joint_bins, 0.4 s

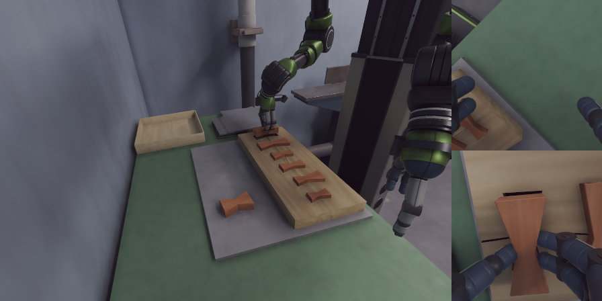R joints -20 -23 107 -34 -105 -59, 278 -212 89, 1 0 -100, 23 97 0, 16, tips 0 -16 145, 12 17 146, -12 16 147. L joints 18 -16 117 -9 -62 -166, 403 339 180, 0 0 -100, 87 50 0, 98, tips 0 58 145, 12 -57 147, -12 -57 147. Torso joints 825. Base. Camera 806 450 499, -38 -76 -52, -87 49 -7

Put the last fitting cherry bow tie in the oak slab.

128 129 127 128 127 127 2 128 128 128 128 128 128 128 128 128 128 128 128 128 128 128 198 128 128 128 128 128 128 128 128 128 128 128 128 128
